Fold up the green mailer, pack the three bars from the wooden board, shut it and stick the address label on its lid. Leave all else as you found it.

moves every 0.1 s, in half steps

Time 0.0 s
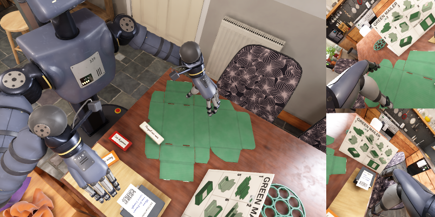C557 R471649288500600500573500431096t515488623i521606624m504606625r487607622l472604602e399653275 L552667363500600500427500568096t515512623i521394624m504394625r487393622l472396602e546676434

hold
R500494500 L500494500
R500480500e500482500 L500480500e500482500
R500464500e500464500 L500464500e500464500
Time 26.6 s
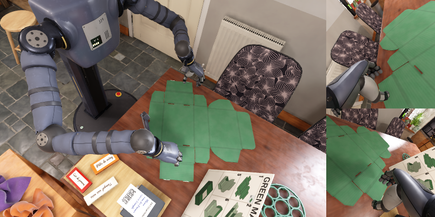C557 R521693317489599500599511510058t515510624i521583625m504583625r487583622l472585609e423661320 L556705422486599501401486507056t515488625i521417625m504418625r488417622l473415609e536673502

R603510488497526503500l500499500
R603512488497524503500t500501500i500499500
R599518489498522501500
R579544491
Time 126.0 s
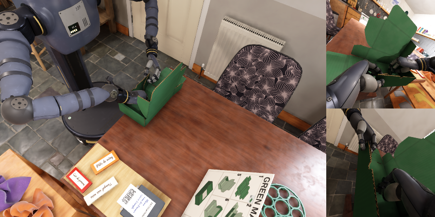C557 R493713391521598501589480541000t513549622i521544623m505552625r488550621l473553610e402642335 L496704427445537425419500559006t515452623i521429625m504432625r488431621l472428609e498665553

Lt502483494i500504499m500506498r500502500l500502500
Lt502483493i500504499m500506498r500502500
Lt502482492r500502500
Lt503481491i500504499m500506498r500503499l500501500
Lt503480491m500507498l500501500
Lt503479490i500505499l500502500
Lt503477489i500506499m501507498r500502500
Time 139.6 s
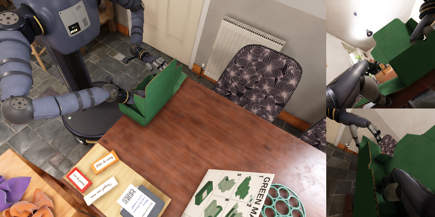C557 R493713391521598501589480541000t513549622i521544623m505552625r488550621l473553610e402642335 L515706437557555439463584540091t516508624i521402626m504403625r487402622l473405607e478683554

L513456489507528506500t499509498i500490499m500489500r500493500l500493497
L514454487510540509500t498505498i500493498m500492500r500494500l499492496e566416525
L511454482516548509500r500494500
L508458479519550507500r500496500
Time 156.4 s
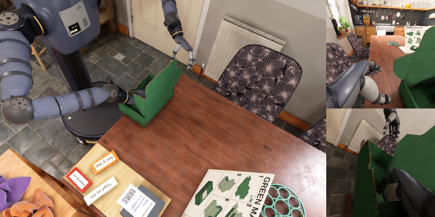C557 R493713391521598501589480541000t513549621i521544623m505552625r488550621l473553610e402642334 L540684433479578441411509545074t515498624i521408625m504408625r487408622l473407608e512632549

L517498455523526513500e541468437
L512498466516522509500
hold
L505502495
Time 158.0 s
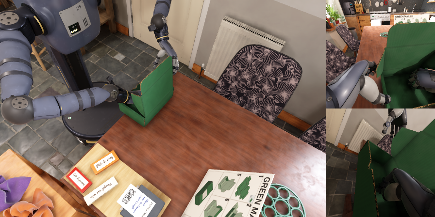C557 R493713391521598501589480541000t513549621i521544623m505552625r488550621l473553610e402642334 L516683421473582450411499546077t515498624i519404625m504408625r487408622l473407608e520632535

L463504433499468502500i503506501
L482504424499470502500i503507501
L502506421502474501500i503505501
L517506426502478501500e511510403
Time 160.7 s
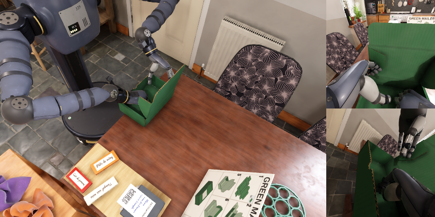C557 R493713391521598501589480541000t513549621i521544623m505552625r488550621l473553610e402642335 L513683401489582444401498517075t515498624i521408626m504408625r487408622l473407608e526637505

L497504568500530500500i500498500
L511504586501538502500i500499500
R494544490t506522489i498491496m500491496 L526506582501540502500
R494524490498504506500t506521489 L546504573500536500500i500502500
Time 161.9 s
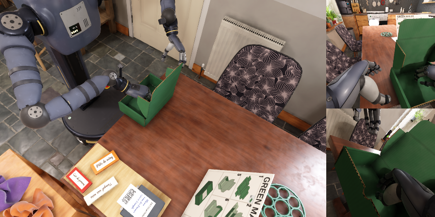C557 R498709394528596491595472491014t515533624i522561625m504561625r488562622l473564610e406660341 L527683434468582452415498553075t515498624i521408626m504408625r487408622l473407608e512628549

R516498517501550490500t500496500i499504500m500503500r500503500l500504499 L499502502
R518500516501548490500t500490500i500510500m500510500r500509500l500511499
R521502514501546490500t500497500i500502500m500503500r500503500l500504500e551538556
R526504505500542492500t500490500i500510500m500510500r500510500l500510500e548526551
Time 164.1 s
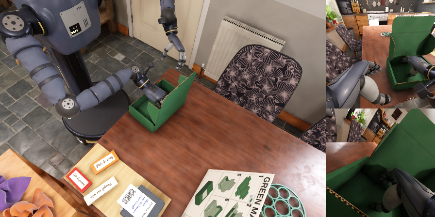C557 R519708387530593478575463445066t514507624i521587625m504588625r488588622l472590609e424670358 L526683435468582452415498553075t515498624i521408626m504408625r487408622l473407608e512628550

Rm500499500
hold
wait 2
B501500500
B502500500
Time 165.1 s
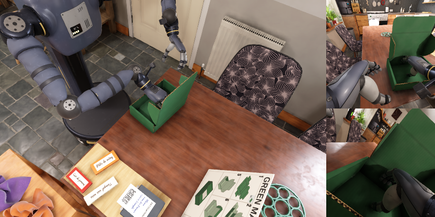C557 R521709386530593478575463445066t514507624i521587625m504587625r488588622l472590609e426670357 L528683434468582452415498553075t515498624i521408626m504408625r487408622l473407608e514628549

B509500500
B509500500
B510500500
B510500499
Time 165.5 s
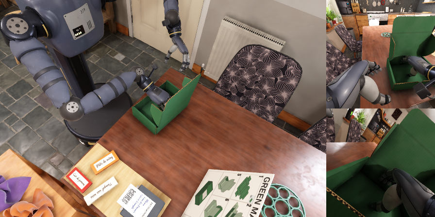C557 R524708383530593478575463445066t514507624i521587625m504587625r488588622l472590609e429670354 L531683431468582452415498553075t515498624i521408626m504408625r487408622l473407608e517629546

B510500499
B510500500
B510500500
B509500500
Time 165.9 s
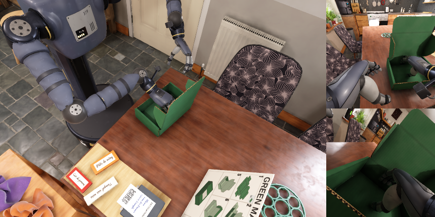C557 R527709381530593478575463445066t514507624i521587625m504587625r488588622l472590609e432670352 L534683429468582452415498553075t515498624i521408626m504408625r487408622l473407608e520628544

B507500500
B506500500
B505500500
L500498500 B504500500
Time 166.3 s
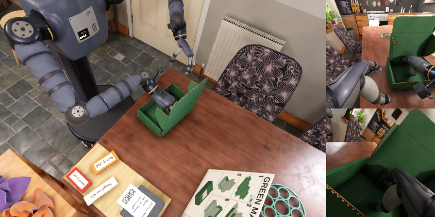C557 R529709379530593478575463445066t514507624i521587625m504587625r488588622l472590609e435670350 L537683427468582452415498553075t515498624i521408626m504408625r487408622l473407608e523628542

hold
B501500500
B502500500
B504500500
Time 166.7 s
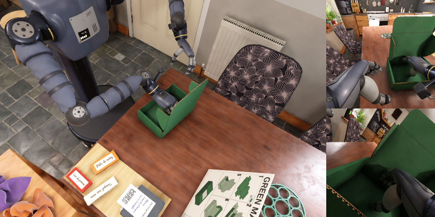C557 R530708378530593478575462445066t514507624i521587625m504587625r488588622l472590609e435670349 L538683426468582452415498553075t515498624i521408626m504408625r487408622l473407608e523628541

B506500500
B508500500
B509500500
B509500500
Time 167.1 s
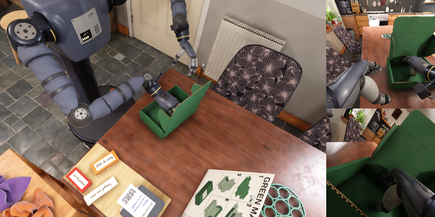C557 R533709376530593478575463445066t514507624i521587625m504587625r488588622l472590609e438670348 L540683424468582452415498553075t515498624i521408626m504408625r487408622l473407608e526628539

B509500500
B509500500
B508500500
B506500500
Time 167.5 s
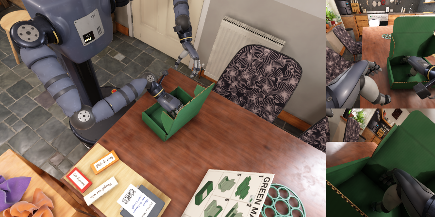C557 R536709374530593478575463445066t514507624i521587625m504587625r488588622l472590609e441670345 L544683422468582453415498553075t515498624i521408626m504408625r487408622l473407608e529628537

B504500500
hold
hold
hold
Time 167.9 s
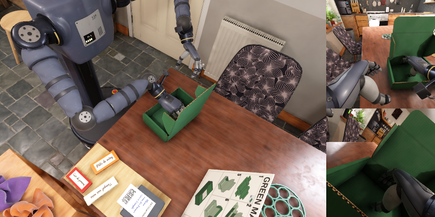C557 R537709374530593478575463445066t514507624i521587625m504588625r488588622l472590609e442670345 L544683422468582453415498553075t515498624i521408626m504408625r487408622l473407608e530628537

R485470515505520505500
R470440527511536513500
R456422531522526525500
R443422525531510532500e514474494
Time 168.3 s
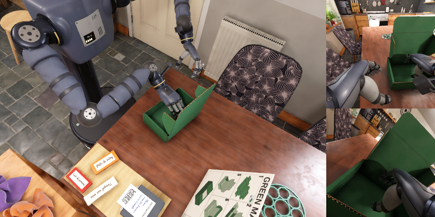C557 R531698378518597482567475430066t514507624i521587625m504588625r488588622l473590609e447668348 L544683422468582452415498553075t515498624i521408626m504408625r487408622l473407608e530628537

R424438518529502529500e497468474
R410462508523500523500e479474463
R405480481513500514500e454488451
R407492455506500508500e429500444
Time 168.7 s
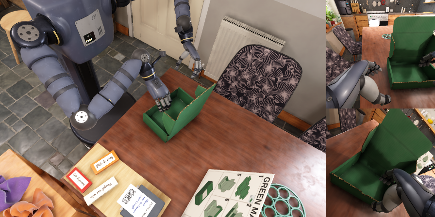C557 R512689380502600499569497427066t514507624i521587625m504588625r488588622l473590609e442664341 L544683422468582452416498553075t515498624i521408626m504408625r487408622l473407608e530628537

R410498435e413500442
R415500426e402496443
R418500423e394490449
R422500424e388484454
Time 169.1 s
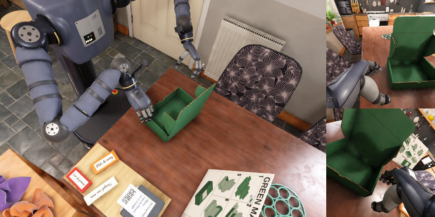C557 R494689365501600500569499427066t514507624i521587625m504588625r488588622l473590609e421663328 L544683422468582452415498553075t515498624i521408626m504408625r487408622l473407608e530628537

R427502421499502502500e386476461
R428504417501504502500
R431502414500504500500
R435502413500506500500
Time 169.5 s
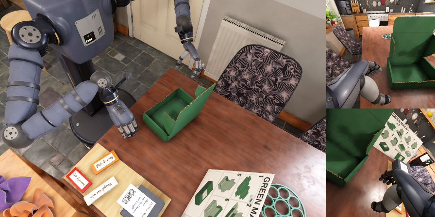C557 R478689347500600500567500426066t514507624i521587625m504588625r488588622l473590609e394657321 L544683422468582452415498553075t515498624i521408626m504408625r487408622l473407608e530628537

R438502412500506500500
R440502410500506500500t501499500i500501500l500501500
R441502408500508500500
R444510413500508500500
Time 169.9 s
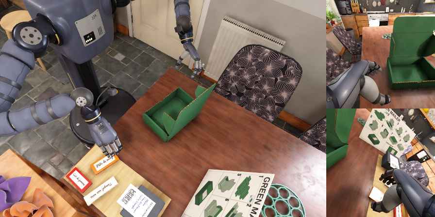C557 R465690327500600500563500423067t515506624i521588625m504588625r488588622l472591609e371647322 L544683422468582452415498553075t515498624i521408626m504408625r487408622l473407608e530628537

R457544438500506500500
R475572464
R490554485
R497520495
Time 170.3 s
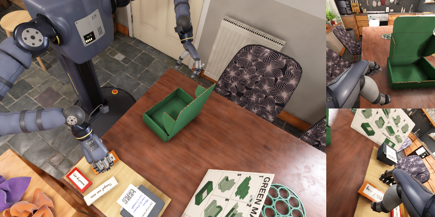C557 R459700318500600501562500421067t515506624i521588625m504588625r488588622l473590609e363644324 L544683422468582453415498553075t515498624i521408626m504408625r487408622l473407608e530628537

hold
hold
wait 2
R502500501
R502498501
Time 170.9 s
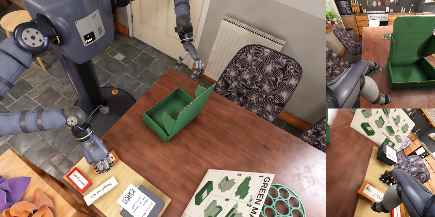C557 R459701318500600500561500421067t515506624i521588625m504588625r488588622l473590609e363644324 L544683422468582453415498553075t515498624i521408626m504408625r487408622l473407608e530628537

R502498501
hold
hold
hold
R502522501
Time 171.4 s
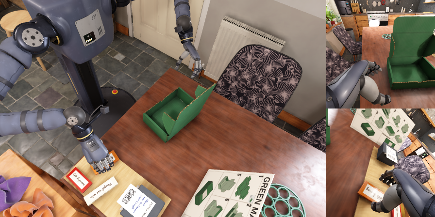C557 R459701318500600500561500421067t515506624i521588625m504588625r488588622l473590609e363644324 L544683422468582453415498553075t515498624i521408626m504408625r487408622l473407608e530628537

R502544501
R502552501
R500548500
R499530502
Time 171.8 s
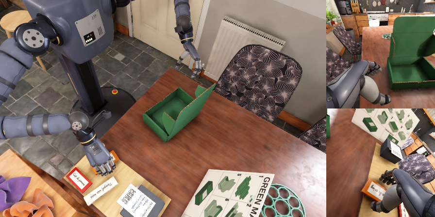C557 R459711318500600500561500421067t515506624i521588625m504588625r488588622l473590609e365648325 L544683422468582453415498553075t515498624i521408626m504408625r487408622l473407608e530628537

R499510502
Rm500501500
Rt500501500m501500500r500498500l500498500
Rt500506500i500497500m500498500
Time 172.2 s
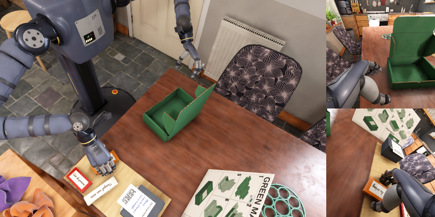C557 R459712318500600500561500421067t515506624i521588625m504588625r488587622l473588610e365649325 L544683422468582452415498553075t515498624i521408626m504408625r487408622l473407608e530628537

Rt500512500i500495500m500497500r500495500l500495500
Rt500516499i500492500m500495500r500495500l499498499
Rt501517498i500490499m500493499r500494500l499498499
Rt501515497i500490499m500492499r500494500l499496498
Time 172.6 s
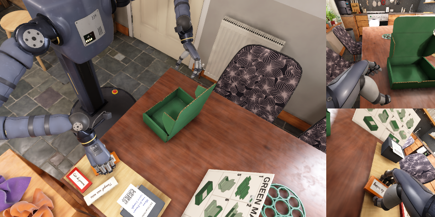C557 R459712318500600500561500421047t516520624i521581625m504582625r488581622l473582610e365649325 L544683422468582452415498553075t515498624i521408626m504408625r487408622l473407608e530628537

Rt501512498i499489499m500492500r500493500l500495499
Rt500513498i499489499m500493500r500497499l500495500
Rt500514498i499489499
Rt500515497i500490499r500498499l500498500
Rr500499500
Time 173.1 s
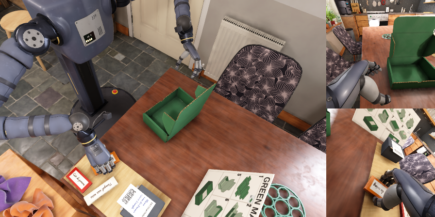C557 R459712318500600500561500421045t516519624i521580625m504579625r487579621l473576609e365649325 L544683422468582452415498553075t515498624i521408626m504408625r487408622l473407608e530628537

hold
hold
R502458501
R504418507
R513406527498498501500
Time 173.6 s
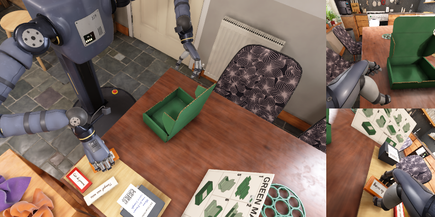C557 R460701319500600500561500421045t516519624i521580625m504579625r487579622l473576609e364646324 L544683421468582453415498553075t515498624i521408626m504408625r487408622l473407608e530628537

R525422551499494502500
R539444569500492500500
R548464578500492500500e575534486
R555480584500494500500e594542489
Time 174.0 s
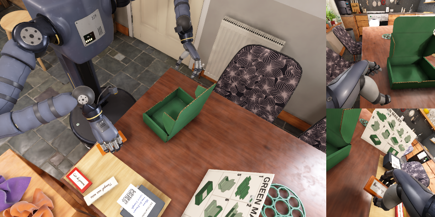C557 R469690334500600500566500424045t516519624i521580625m504579625r487579622l473576609e375650322 L544683422468582453415498553075t515498624i521408626m504408625r487408622l473407608e530628537

R559488583500494500500
R562492582
R563496578502496501500
R565498577
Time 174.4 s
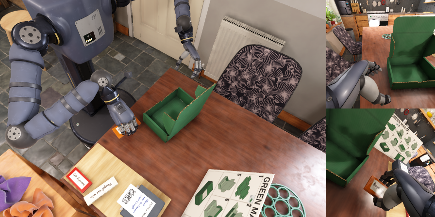C557 R482689352500600500568500427045t516519624i521580625m504579625r487579622l473576609e399660323 L544683422468582453415498553075t515498624i521408626m504408625r487408622l473407608e530628537

R568500575500498500500t499515497e615526528
R570498576e613516534
R571498572500498500500
R573500571
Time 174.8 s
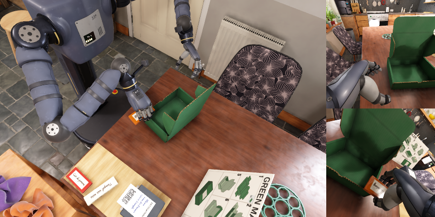C557 R498689368500600500569500427045t515519624i521580625m504579625r487579622l473576609e423665330 L544683422468582453415498553075t515498624i521408626m504408625r487408622l473407608e530628537

R575500567
R580500562
R585500553e579490552
R589504532e567470536
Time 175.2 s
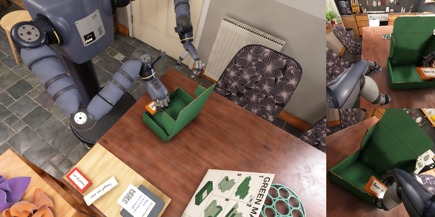C557 R516689381499600500569501427045t515519624i521580625m504579625r487579622l473576609e443665342 L544683422468582453415498553075t515498624i521408626m504408625r487408622l473407608e530628537

R590510507e552462523
R573536485e527484516
R553564476e505510512
R528588481e491530510
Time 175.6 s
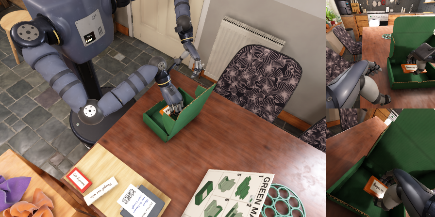C557 R530699378499600500569501427045t515519624i521580625m504579625r487579622l473576609e450661347 L544683422468582453415498553075t515498624i521408626m504408625r487408622l473407608e530628537

R509594490e483536508
R499574496
R499544498
R498520499
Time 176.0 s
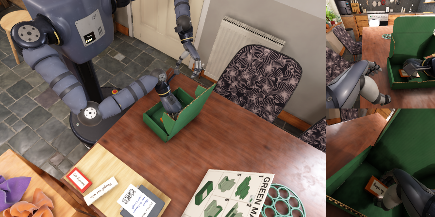C557 R531712378500600500569500427045t515519624i521580625m504579625r487579622l473576609e447668349 L544683422468582452415498553075t515498624i521408626m504408625r487408622l473407608e530628537

hold
hold
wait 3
R499500498
Rt501515497
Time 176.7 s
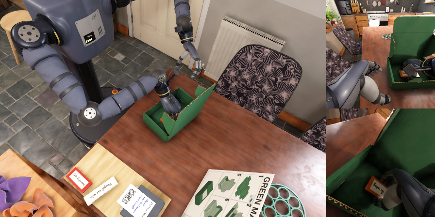C557 R531713378500600500569500427045t515519624i521580625m504579625r487579622l473576609e447668348 L544683422468582452415498553075t515498624i521408626m504408625r487408622l473407608e530628537

R498500499
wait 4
Rt501511498i500493500m500496499r500499500
Rt500504500i500498500m500498500
Rt500499500i500501500m500501500r500501500l500501500
Rt500498500i500502500m500502500r500502500l500503500
Rt500497500i500503500m500504500r500504500l500504500
Rt500496500i500504500m500505500r500505500l500505500
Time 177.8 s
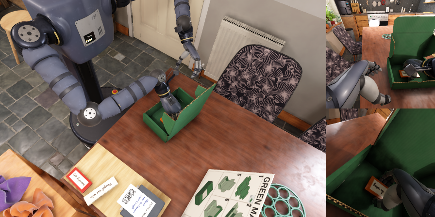C557 R531713378500600500569500427052t515516624i521583626m504583625r487582622l473579609e447668348 L544683422468582452415498553075t515498624i521408626m504408625r487408622l473407608e530628537

Rt500493500i500504500l501507500
Rt500494500i500501500m500501500
Rl500503500
Rl499502500
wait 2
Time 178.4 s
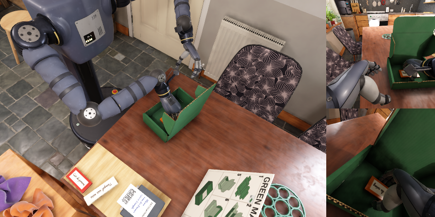C557 R531713378500600500569500427060t515510624i521585625m504585625r487585622l472586609e447668348 L544683422468582452415498553075t515498624i521408626m504408625r487408622l473407608e530628537

R498456501
R495412503
R485398510e515458485
R466410517e509460482
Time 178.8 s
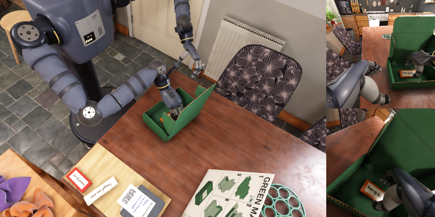C557 R529698379500600500569500427060t515510624i521584626m504585625r487585622l472587609e449663346 L544683422468582452415498553075t515498624i521408626m504408625r487408622l473407608e530628537

R439436518e492462469
R416466509e473478463
R407486484e449494454
R408496459499500502500e430502447
